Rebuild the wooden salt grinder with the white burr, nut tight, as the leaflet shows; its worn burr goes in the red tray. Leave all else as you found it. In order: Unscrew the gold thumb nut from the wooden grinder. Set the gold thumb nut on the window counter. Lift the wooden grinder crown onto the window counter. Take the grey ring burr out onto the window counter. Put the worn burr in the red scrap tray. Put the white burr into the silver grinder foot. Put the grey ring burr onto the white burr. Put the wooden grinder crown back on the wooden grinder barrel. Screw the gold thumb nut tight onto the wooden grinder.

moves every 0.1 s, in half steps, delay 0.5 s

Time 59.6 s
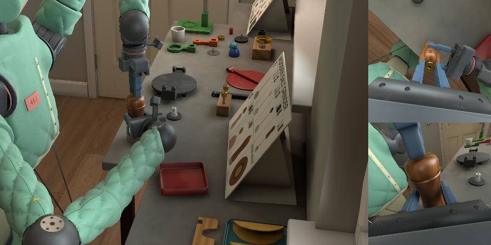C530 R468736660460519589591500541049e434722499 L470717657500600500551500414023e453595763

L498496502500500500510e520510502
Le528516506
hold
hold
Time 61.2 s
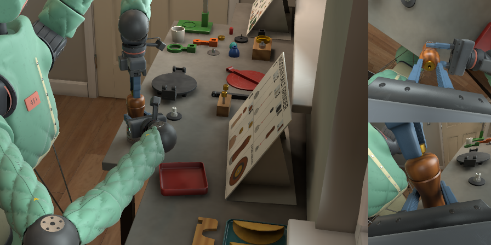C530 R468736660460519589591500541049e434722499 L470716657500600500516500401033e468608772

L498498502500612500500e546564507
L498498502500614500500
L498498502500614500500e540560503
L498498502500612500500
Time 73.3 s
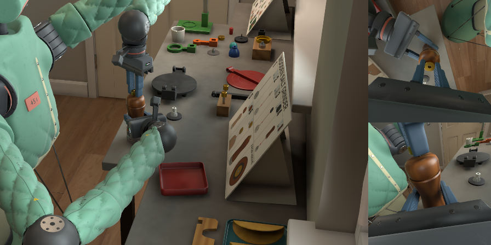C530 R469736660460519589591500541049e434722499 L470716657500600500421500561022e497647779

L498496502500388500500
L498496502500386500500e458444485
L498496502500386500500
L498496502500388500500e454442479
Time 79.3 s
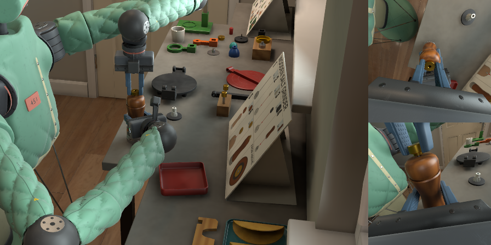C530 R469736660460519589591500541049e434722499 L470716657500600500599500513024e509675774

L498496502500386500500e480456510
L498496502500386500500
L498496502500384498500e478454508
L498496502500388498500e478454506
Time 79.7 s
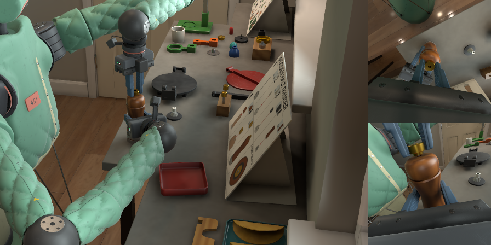C530 R469736660460519589591500541049e434722499 L470716657500600500567500574023e507668776

L498496502500388500500e476454504
L500496502500388500500
L498496502500388500500e476456502
L498496502500386500500
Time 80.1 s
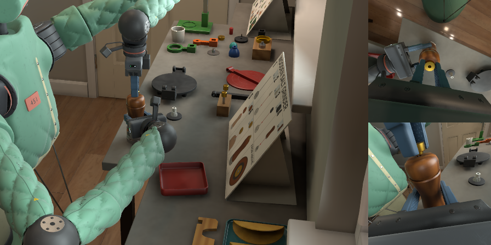C530 R469736660460519589591500541049e434722499 L470716657500600500490500600023e502658778

L498496502500388500500e472452498
L500496502500388500500
L498496502500386500500e466448495
L498496502500386500500
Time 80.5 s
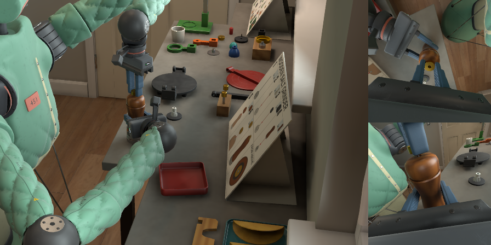C530 R469736660460519589591500541049e434722499 L470716657500600500415500552022e495644779

L498496502500386498500e462444489
L500496502500388500500e462444487
L498496502498386500500
L498496502500384498500e456442481
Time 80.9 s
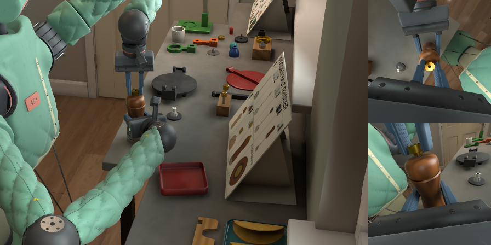C530 R469736660460519589591500541049e434722499 L470716657500600500401500484022e490636778

L500496502500386498500e450440477
L500496502500386500500e446438473
L498496502500386500500
L498496502500388498500e441438465
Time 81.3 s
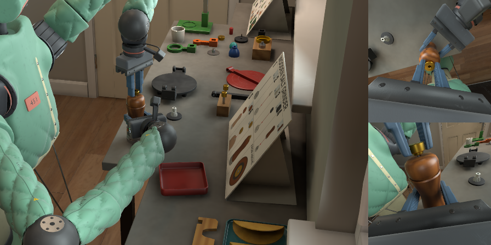C530 R469736660460519589591500541049e434722499 L470716657500600500454500411022e479620776

L500496502500386498500e433436457
L500496502500400500500
L500496502500442500500
L500496504500480498500
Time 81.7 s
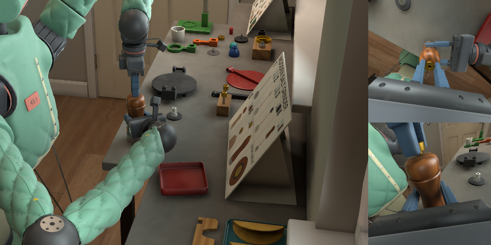C530 R469736660460519589591500541049e434722499 L470716657500600500524500403022e470610772

hold
hold
hold
L498496502500500500511
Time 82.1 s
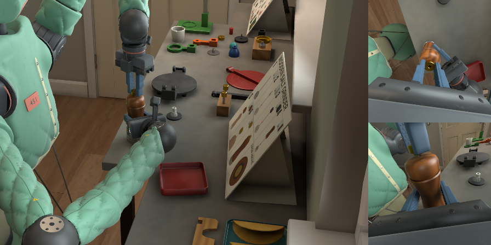C530 R468736660460519589591500541049e434722499 L470716657500600500583500445022e456597765

Le518510500
hold
Le518512500
L498498502500516498500e538528511
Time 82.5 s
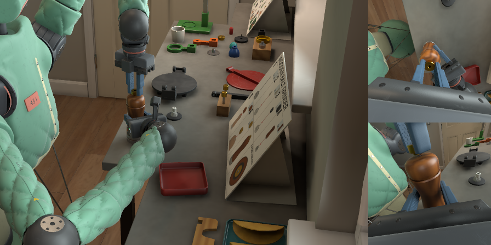C530 R469736660459520589591500541049e434722499 L470716657500600500585500448022e454596765

L498498502500546500500
L500500502500572500500
L500500502500590500500
L498498502500602500500e570568525
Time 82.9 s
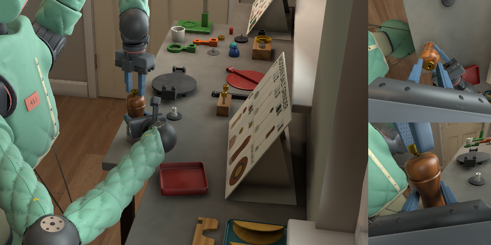C530 R468736660459519589591500541049e434722499 L470716657500600500585500448033e455597765

L498498502500610500500e566568523
L498498502500612500500
L498498502500612500500e562570517
L498498502500612500500
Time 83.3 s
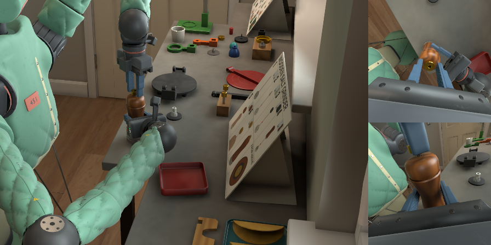C530 R469736660459519589591500541049e434722499 L470716657500600500553500415033e467607771

L496498502500612500500e552566511
L498500502500614500500
L498498502500614500500e546564507
L498498502500612500500
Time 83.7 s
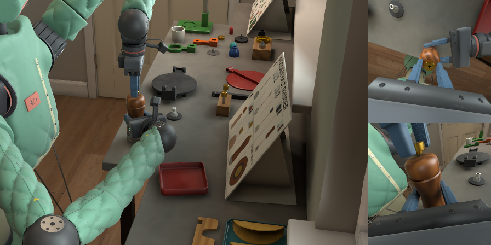C530 R469736660460519589591500541049e434722499 L470716657500600500486500401033e476617775

L498498502500614500500e540560503
L498500502500612500500
L498498502500614500500e534558499
L498498502500612500500
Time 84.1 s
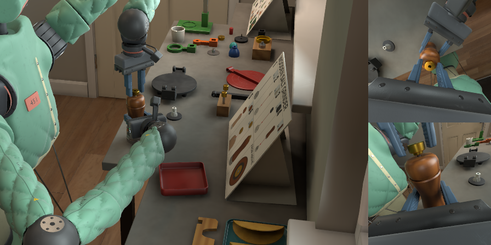C530 R469736660460519589591500541049e434722499 L470716657500600500412500452033e488634778

L498498502500612498500e532558496
L498498502500612498500
L498498502500612500500e528556496
L498498502500612500500
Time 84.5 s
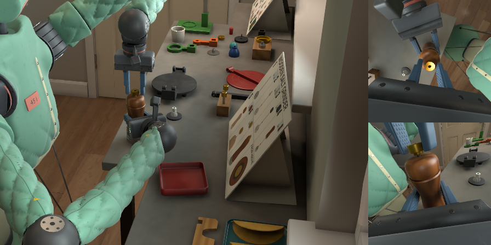C530 R469736660460519589591500541049e434722499 L470716657500600500405500532033e495645779

L498498502500614500500e524554494
L498498502500614500500
L498498502500612500500e514534496
L498498502500606500500
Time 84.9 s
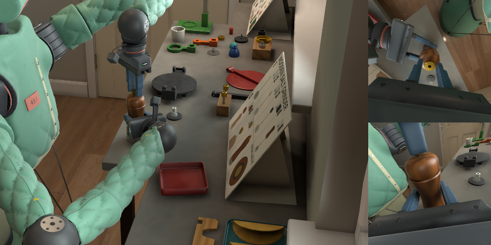C530 R469736660460519589591500541049e434722499 L470716657500600500449501586033e500653778

L498498502500606498500e516540494
L498500502500610500500e518548490
L498498502500610500500
L498498504500612500500e518556492
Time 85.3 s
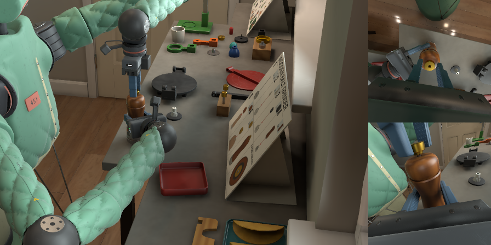C530 R469736660460519589591500541049e434722499 L470716657500600500529500596033e505663777

L500498502500592500500
L498498502500548500500
L498498502500514500500
hold
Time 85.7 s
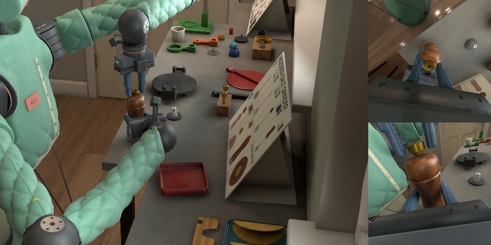C530 R469736660460519589591500541049e434722499 L470716657500600500588500547033e507670776

L498498502500500500484
L498498502
hold
hold
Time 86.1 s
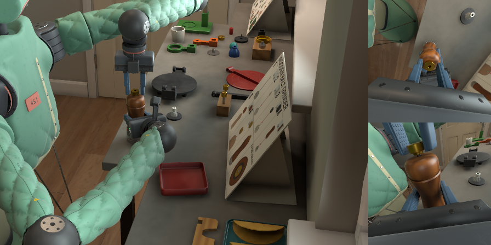C530 R469736660460519589591500541049e434722499 L470716657500600500600500497033e510678774

L498496502500478500500
L498496502500436500500e492478510
L498496502498404500490
L498496502498392498500e484460514
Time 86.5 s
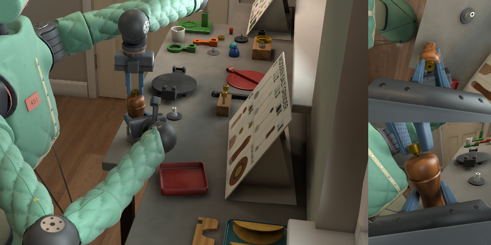C530 R469736660460519589591500541049e434722499 L470716657500600500600500497024e510678774

L500496502500392500500
L498496502500388500500e482458510
L498496502500390500500
L498496502500392500500e482460508
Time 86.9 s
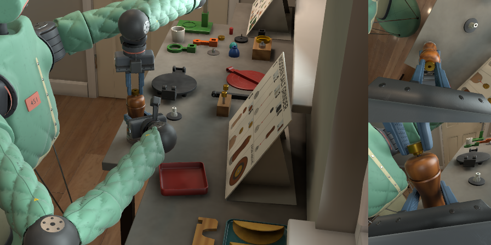C530 R469736660460519589591500541049e434722499 L470716657500600500593500536024e509673775

L500496502500390500500
L498496502500388498500e478452506
L498496502500390500500
L498496502500390500500e478456504
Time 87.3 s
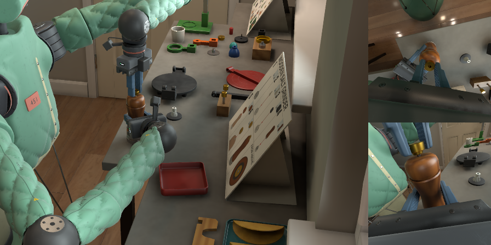C530 R469736660460519589591500541049e434722499 L470716657500600500539500592023e505663777

L498496502500392500500
L498496502500390500500e474454500
L498496502500390500500
L498496502500388500500e472452498
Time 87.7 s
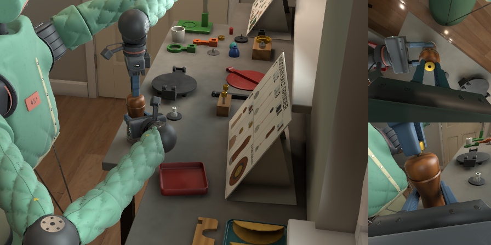C530 R469736660460519589591500541049e434722499 L470716657500600500470500595022e501656778

L498496502500388500500
L498496502500388500500e468450494
L500496502500388500500
L500496502500388500500e464448489
